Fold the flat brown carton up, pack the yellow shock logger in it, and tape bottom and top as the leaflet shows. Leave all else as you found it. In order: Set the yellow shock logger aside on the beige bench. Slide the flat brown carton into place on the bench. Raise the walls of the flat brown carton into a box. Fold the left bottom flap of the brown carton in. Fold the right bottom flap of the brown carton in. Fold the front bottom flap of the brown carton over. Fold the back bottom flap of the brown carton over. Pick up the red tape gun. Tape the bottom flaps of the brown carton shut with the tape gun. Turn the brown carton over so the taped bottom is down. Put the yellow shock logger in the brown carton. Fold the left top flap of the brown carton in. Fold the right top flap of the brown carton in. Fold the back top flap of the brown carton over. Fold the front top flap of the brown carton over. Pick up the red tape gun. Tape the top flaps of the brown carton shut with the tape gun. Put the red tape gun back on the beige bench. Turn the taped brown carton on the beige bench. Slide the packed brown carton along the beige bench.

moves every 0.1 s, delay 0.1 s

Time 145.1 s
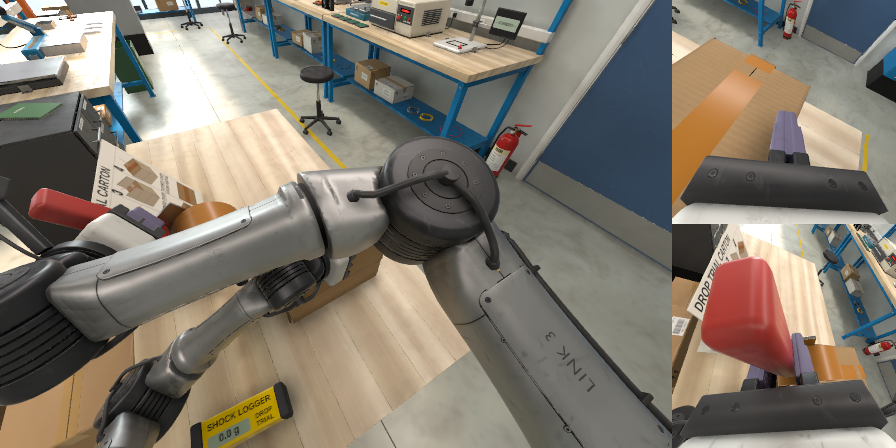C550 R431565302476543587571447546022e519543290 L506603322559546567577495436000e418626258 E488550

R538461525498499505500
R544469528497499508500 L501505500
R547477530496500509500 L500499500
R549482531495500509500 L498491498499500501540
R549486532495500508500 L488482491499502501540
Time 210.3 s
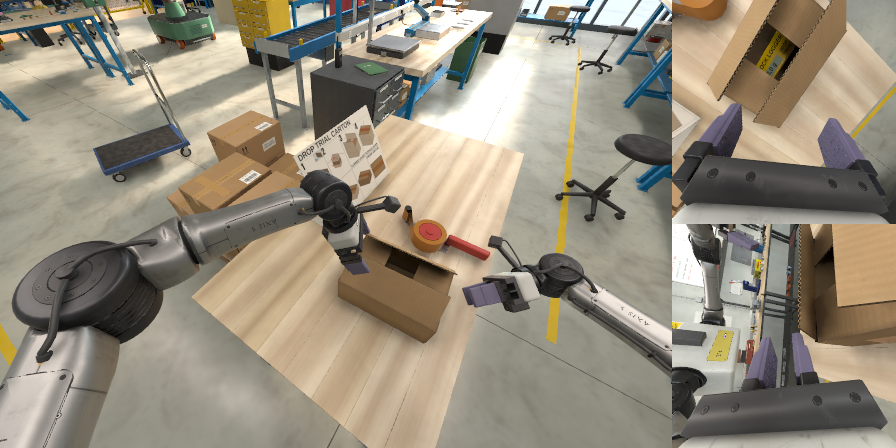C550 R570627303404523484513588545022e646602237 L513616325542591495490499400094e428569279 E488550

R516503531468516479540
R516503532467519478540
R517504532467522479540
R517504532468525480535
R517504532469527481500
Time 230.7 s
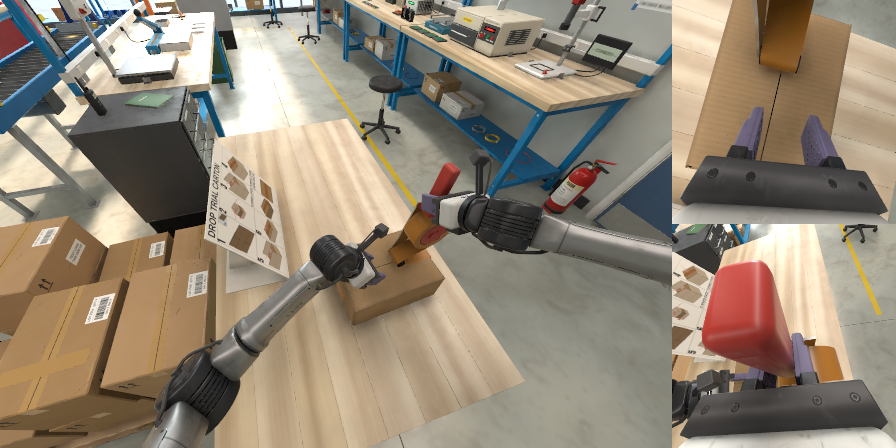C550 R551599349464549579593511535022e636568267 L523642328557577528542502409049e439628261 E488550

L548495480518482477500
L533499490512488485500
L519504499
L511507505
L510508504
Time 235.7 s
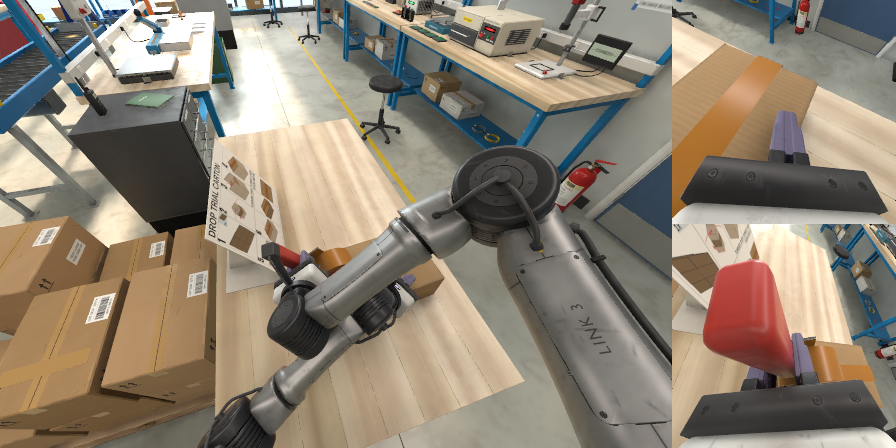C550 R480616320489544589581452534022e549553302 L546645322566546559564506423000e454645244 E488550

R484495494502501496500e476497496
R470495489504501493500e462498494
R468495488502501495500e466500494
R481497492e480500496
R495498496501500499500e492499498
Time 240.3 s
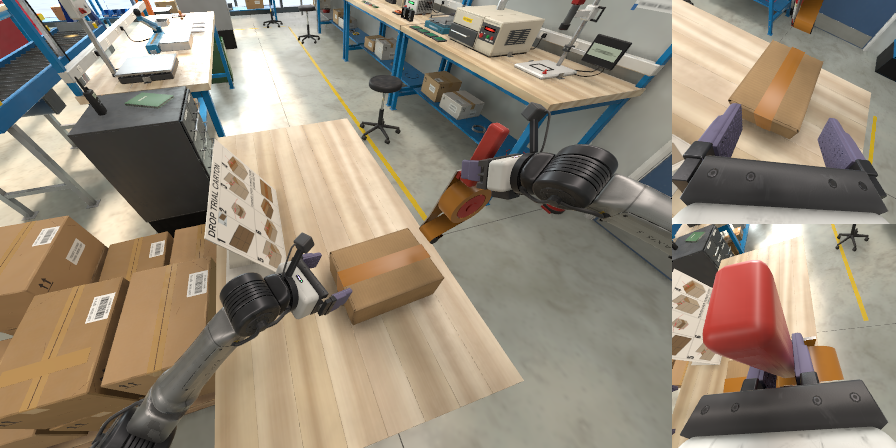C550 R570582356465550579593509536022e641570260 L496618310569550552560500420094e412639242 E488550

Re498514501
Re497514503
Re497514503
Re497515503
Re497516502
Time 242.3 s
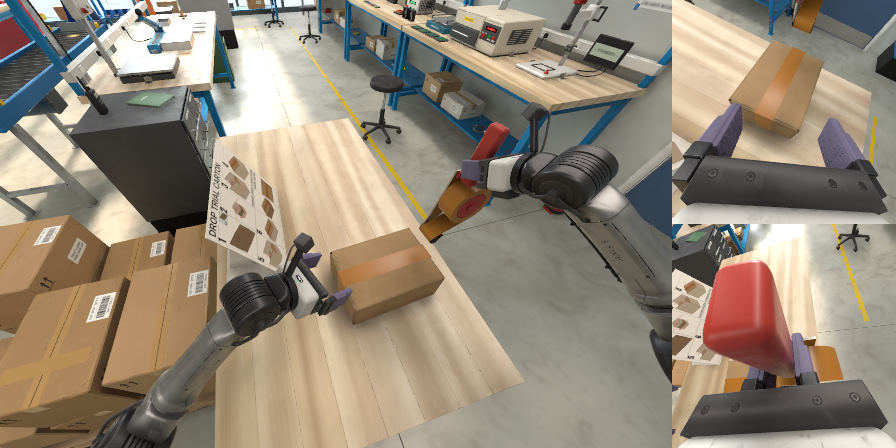C550 R570582356464550579593509536022e633598264 L496617310569551552560500420094e412639242 E488550

R502498502500499500500 B502462549
R503498501 B502455559
B500453561
B497458556
B497467545
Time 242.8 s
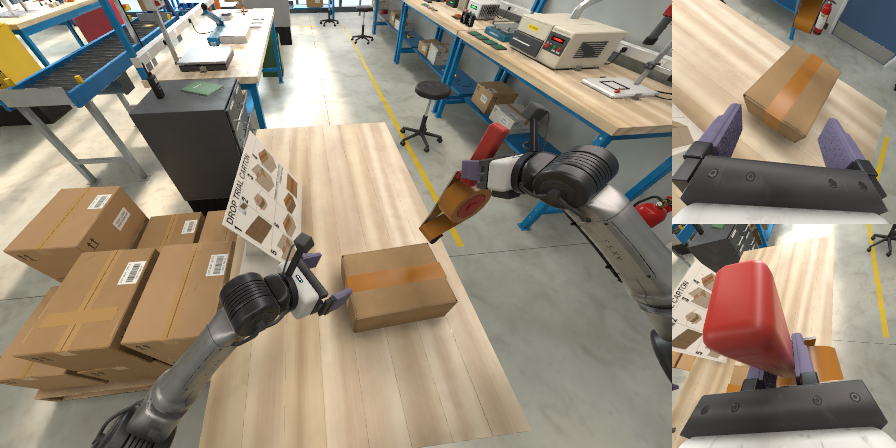C550 R570582356464550579592509537022e632598262 L496617310569550552560500420094e411639244 E488550

B498480528
B498491513
B498491514
B496479529
B493466546
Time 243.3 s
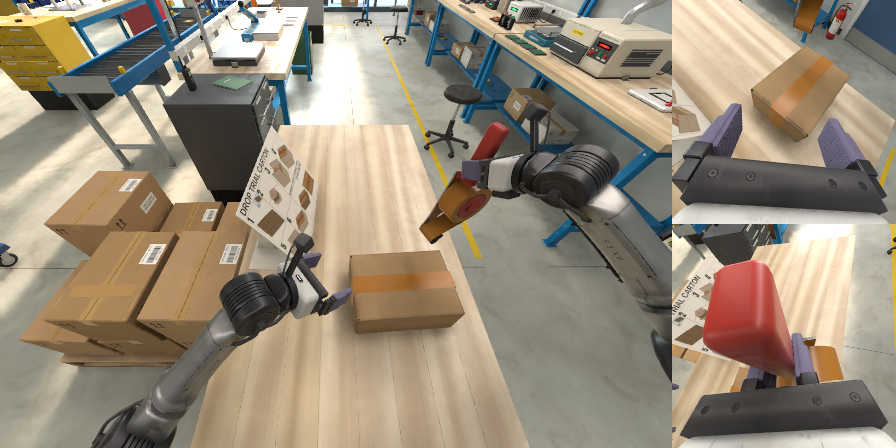C550 R570582356464550579592509537022e633598265 L496617310569551552560500420094e412639242 E488550

B490457557
B487455561
B486458558
B487467547
B491479531
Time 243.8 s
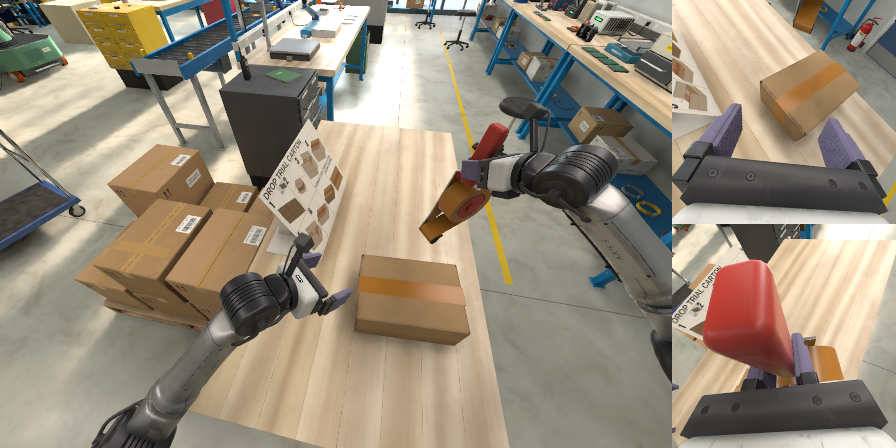C550 R570582356464550579592509537022e632598263 L496617310569550552560500420094e411639244 E488550

B496491514
B496492513
B491482527
B484469545
B478461557
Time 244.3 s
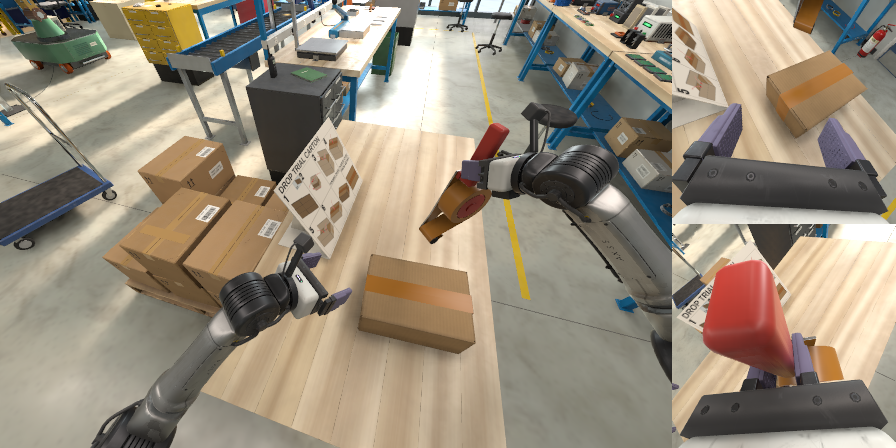C550 R570582356463550579592509537022e634598265 L495617310569551552560500420094e413639242 E488550

B475459561
B476463558
B479471547
B485482531
hold
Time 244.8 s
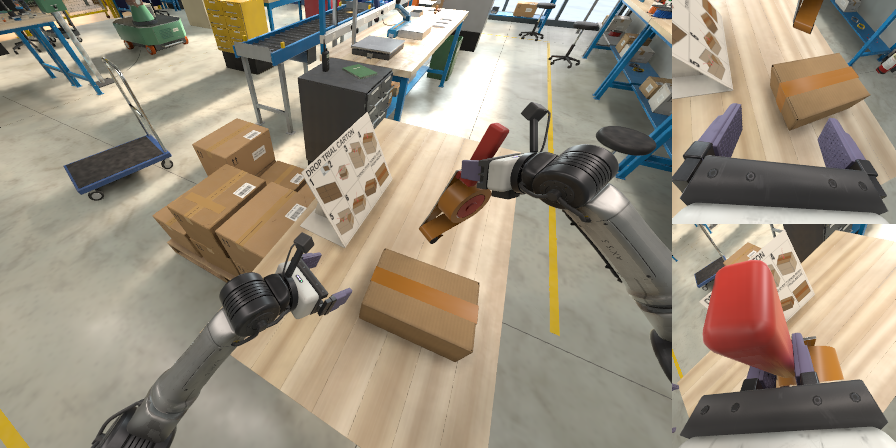C550 R570582356464550579593509537022e632598264 L496617310569550552560500420094e411639244 E488550

hold
hold
hold
hold
hold
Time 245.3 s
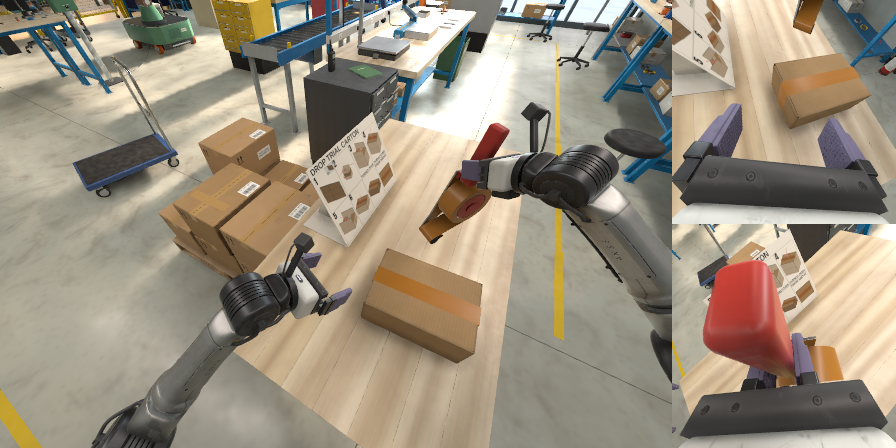C550 R570582356464550579593509537022e633598265 L496617310569550552560500420094e412639242 E488550

hold
R501500501499501501500
R508507502493505509500
R516516504486511517500
R523524506480516524500
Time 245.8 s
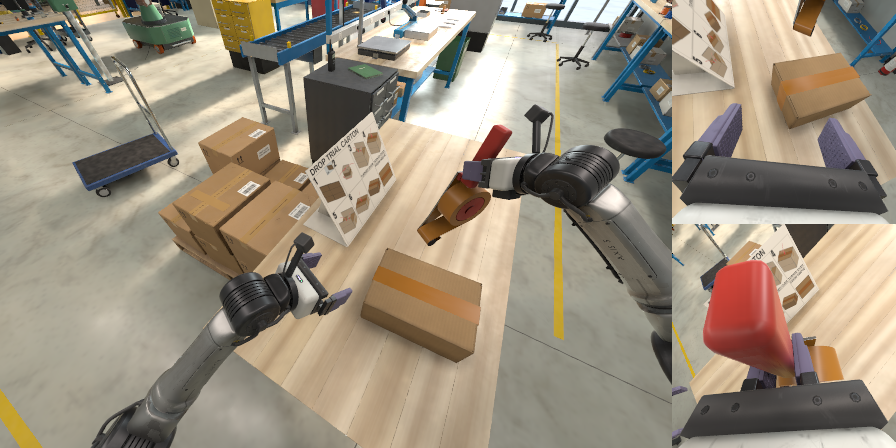C550 R571583357463551578593516533022e633598264 L496617310569550552560500420094e412639242 E488550

R526529507476520528500
R527532507474523528500
R526534506474524527500
R524535506473526526500
R523536506473527525500
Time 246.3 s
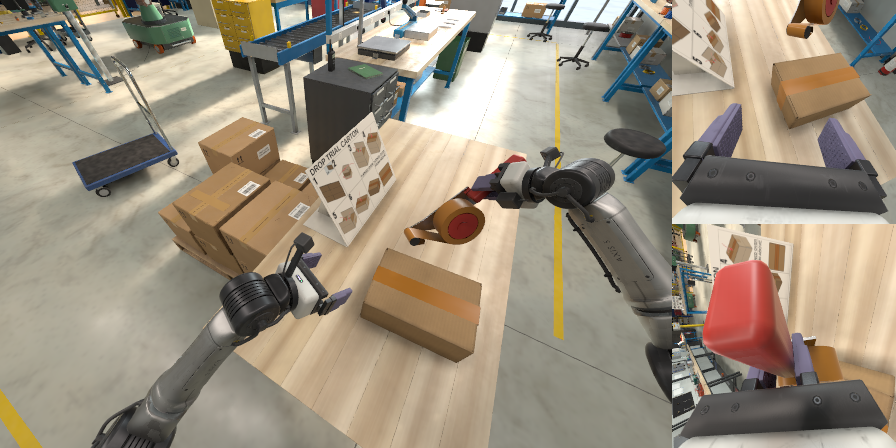C550 R586602360461565565570567475022e633603261 L496617310569550552560500420094e412639242 E488550

R521536505473528524500
R520536504473528523500
R518537504472529522500
R517538504472531521500
R515539503472532519500
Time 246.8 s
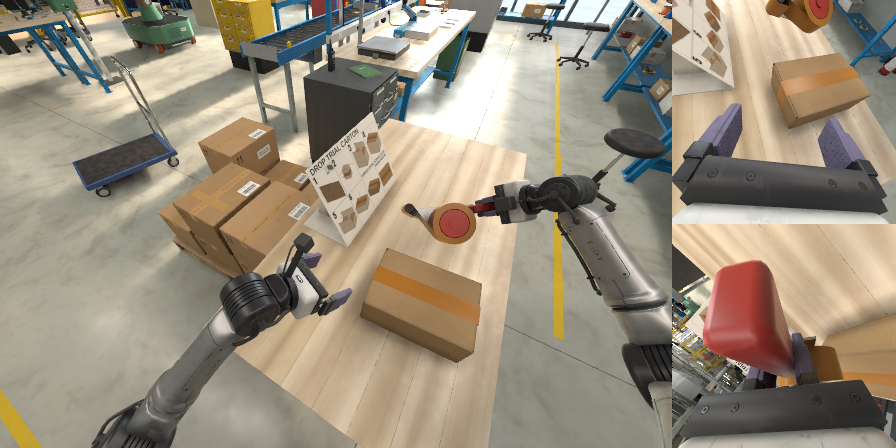C550 R596620362460577551517560422022e629609263 L496617310569550552560500420094e412639242 E488550

R514539502473532517500
R512540502473533516500
R511542502474532514500
R509547502481522510500
R507551502491512506500
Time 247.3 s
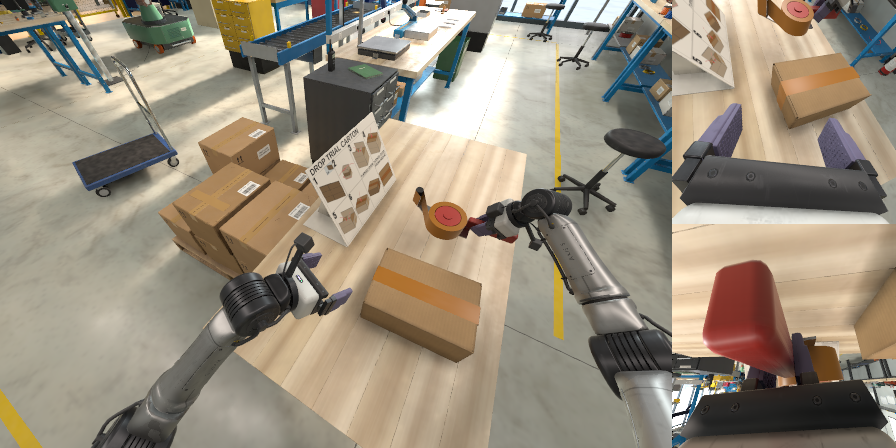C550 R604646364461586532447507416022e622614267 L496617310569550552560500420094e412639242 E488550

R505546500497505503500
R503536499
R502525501
R501517502
R500514501
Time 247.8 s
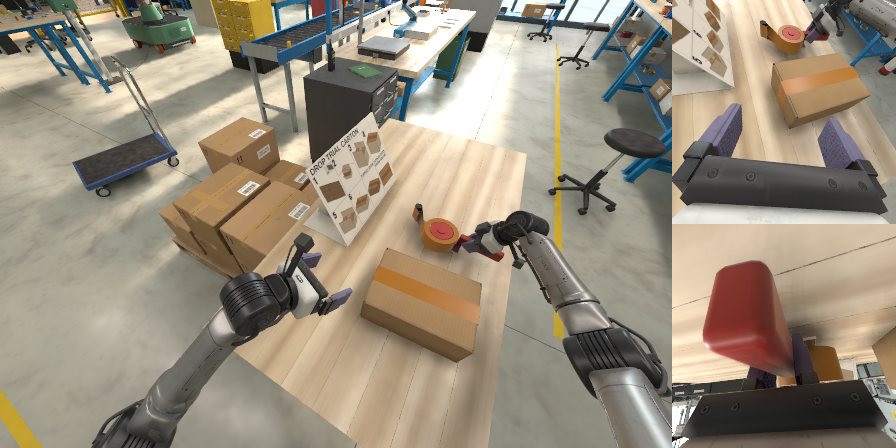C550 R606666364461587530441501419022e616620269 L496617310569550552560500420094e412639242 E488550

R500514500500500501540
R500509500500500501540
R499502501501500501540
R500500501500500501540
R500499500500500501540
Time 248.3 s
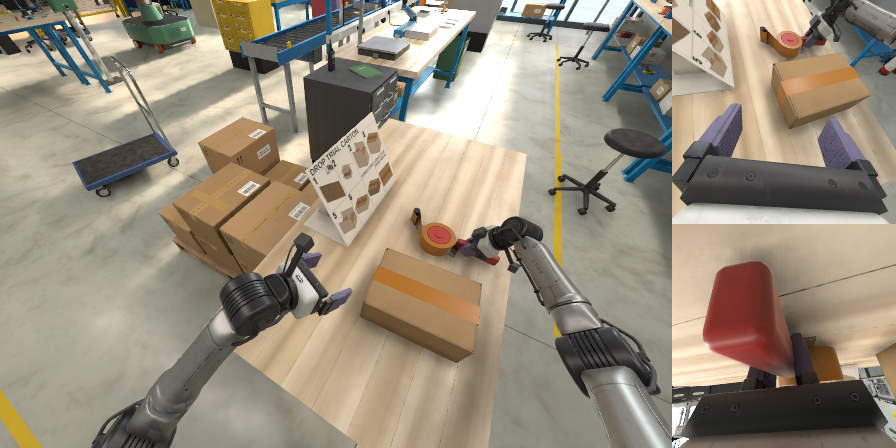C550 R605672364460587530441501419025e614621270 L496617310569550552560500420094e412639242 E488550

R500500500500500500540
hold
hold
hold
hold
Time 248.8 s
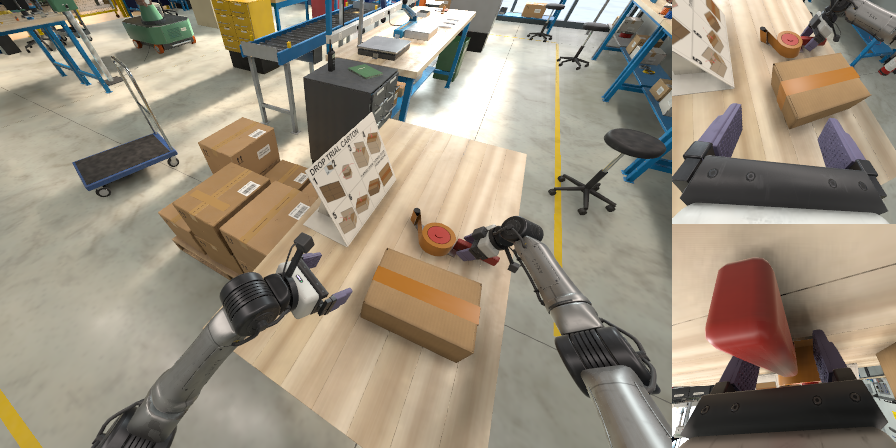C550 R605672364460587530441500419070e614621270 L496617310569550552560500420094e412639242 E488550

hold
hold
R505486496
R510472493
R513466491
R513465491500500501524e516492490
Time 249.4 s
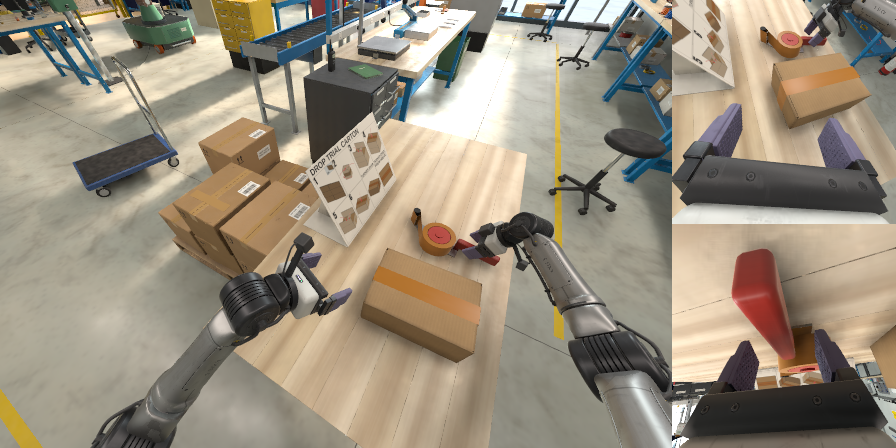C550 R608664362460587530441501420070e618619268 L496617310569550552560500420094e412639242 E488550

R513456490
R515446489
R517440489
R516443489
R509464493
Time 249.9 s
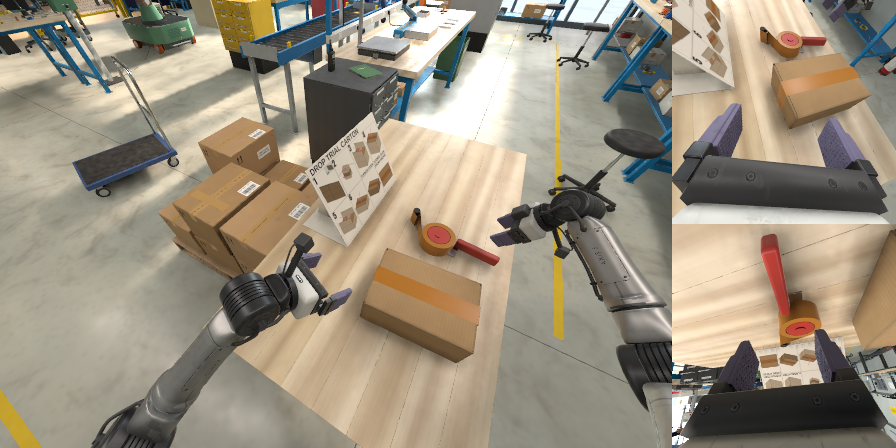C550 R616637357460586530440500420070e629611262 L496617310569550552560500420094e412639242 E488550

hold
R499500500
hold
hold
hold
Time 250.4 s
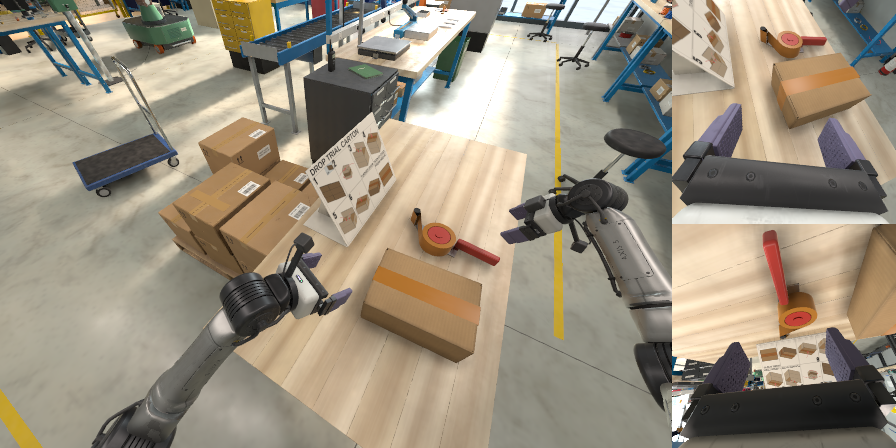C550 R618631355459586530441500420094e631607261 L496617310569550552560500420094e412639242 E488550

hold
hold
B498497495
B490489481
B479477463
B472467449
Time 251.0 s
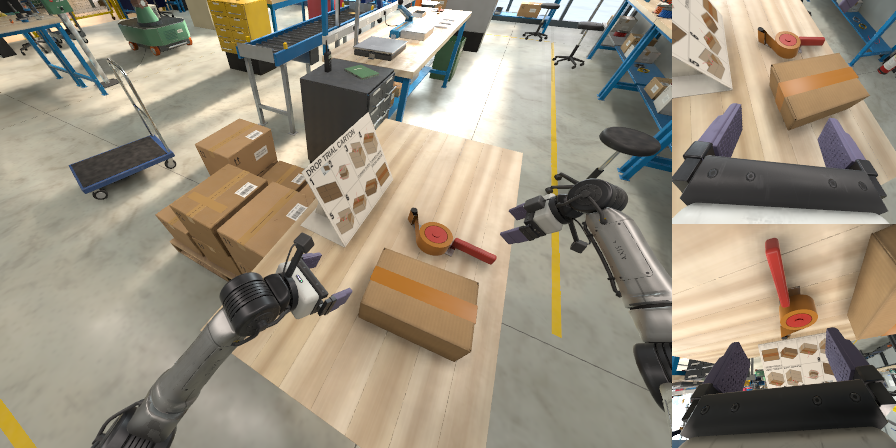C550 R617631356459586530441500419094e632607261 L495617311569551552560500420094e413639241 E488550

B470462443
B472462445
B479469455
B488481472
hold
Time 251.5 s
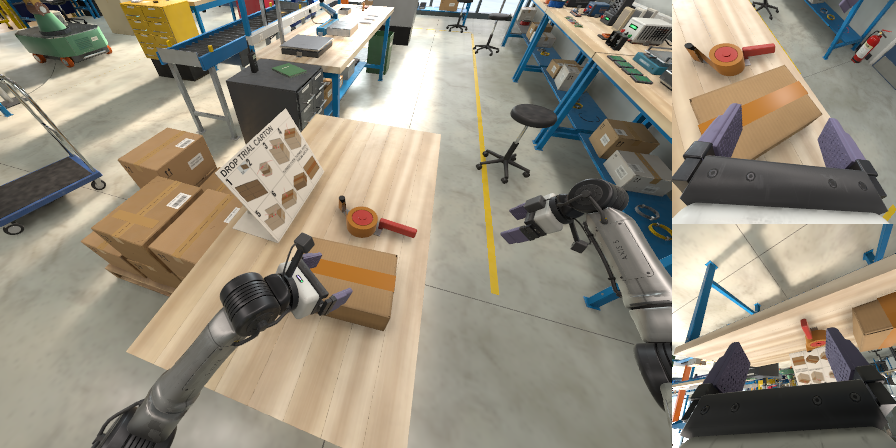C550 R618630355460586530441500420094e634607259 L496618310569550552560500420094e414639243 E488550

hold
hold
hold
hold
hold
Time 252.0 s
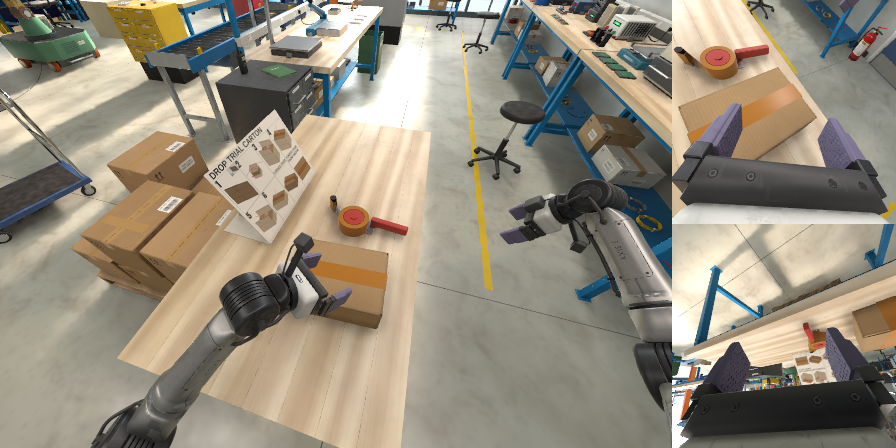C550 R617631355459586530441500419094e632607261 L496617310569551552560500420094e412639242 E488550

hold
hold
hold
hold
R484494501502492496500 L499500498496497502500
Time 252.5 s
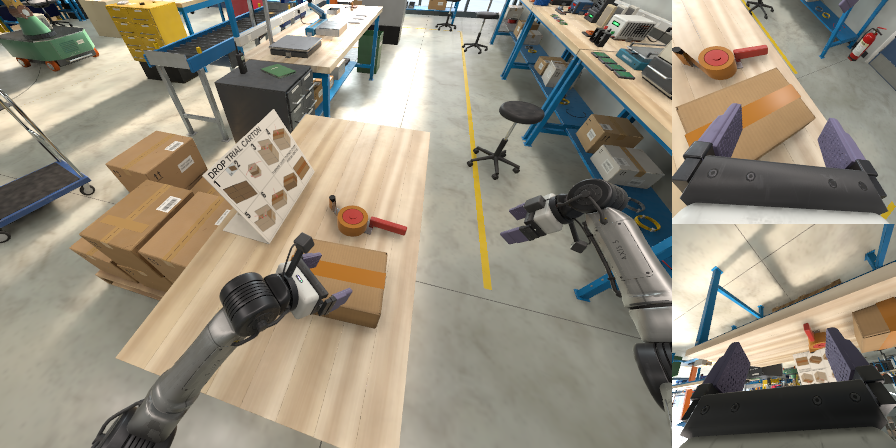C550 R618631355459586530441500419094e631607261 L496617310569550552560500420094e412639242 E488550

R467489502504484491500 L498500495492494504500
R451490504506478487500 L498502494490492505500
R440495505506473486500 L498507494489491506500
R435500504505471486500 L498514493488490507500
R435502504505471486500 L498519492487489508500
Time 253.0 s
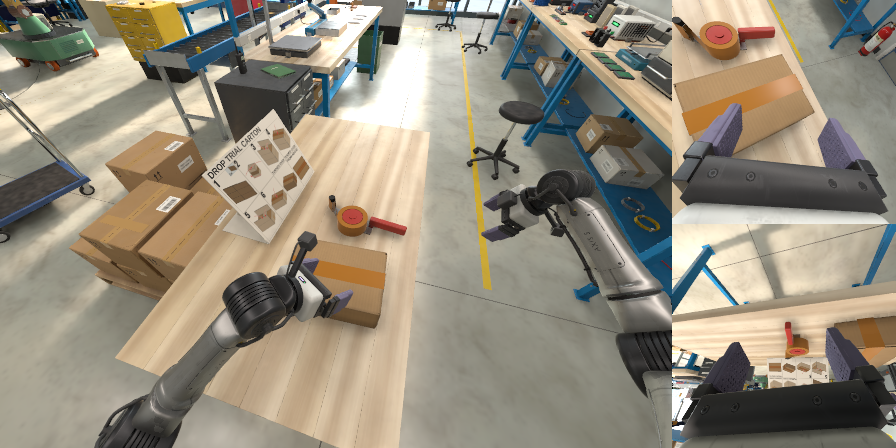C550 R598627357466591525470515406094e626607268 L495619308559562551569494428094e414638245 E488550

R436503504504470487500 L498521492487488508500
R436504505503470487500 L498522493488487508500
R435505505503470488500 L497522494489487508500
R435507504502469489500 L497522493489487508500e506498505
R436508504501469489500 L497521493489486508500e499490511
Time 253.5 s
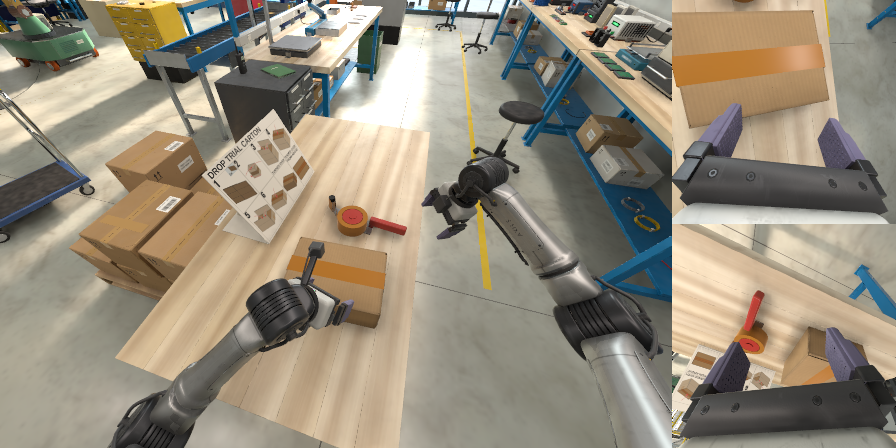C550 R563629359479596516529522407094e609608283 L494630304538580546585490447094e419639246 E488550

R436508505501469490500 L496521495490486509500e495484514
R436509505500469490500 L497518497491488508500e496484514
R436511504499469491500 L498516497493489507500e498487512
R437514504498468491500 L498514497494490506500e499488511
R440515504497469492500 L498512498495492505500e498489509
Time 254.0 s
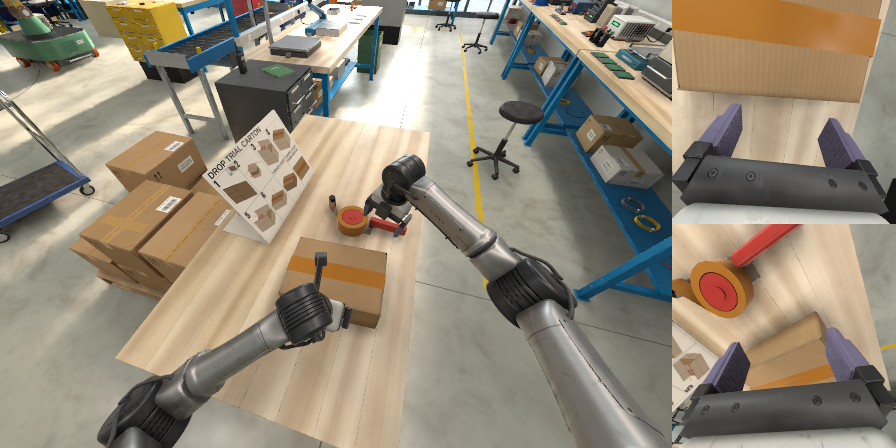C550 R531634362490599508576513436094e582605296 L492640302516591538595496469094e418632252 E488550

R452517503497475494500 L499506499e499493506
R467517502498481496500 L500502500499499501500e499497502
R485512500499490498500
R496504500500497499500 L501500499
hold
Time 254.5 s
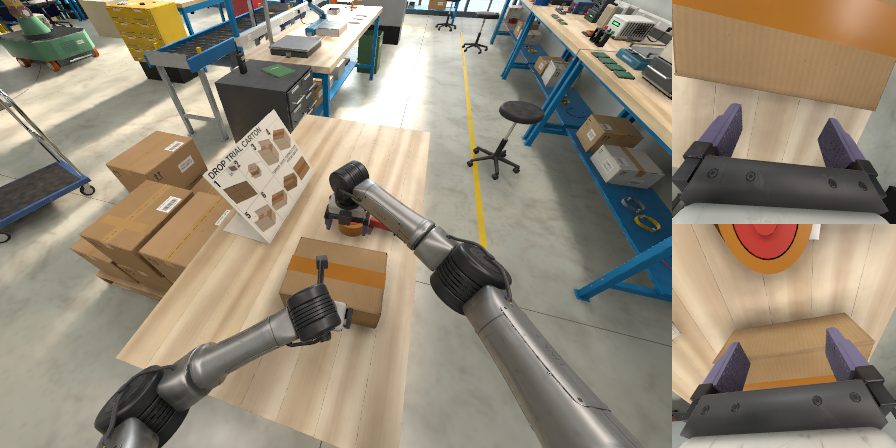C550 R506643363500600500598500478094e557601300 L492644301507594534598500478094e418629255 E488550

hold
hold
hold
R499517499 L500517501e493498500
R498534497 L499534501e490500496
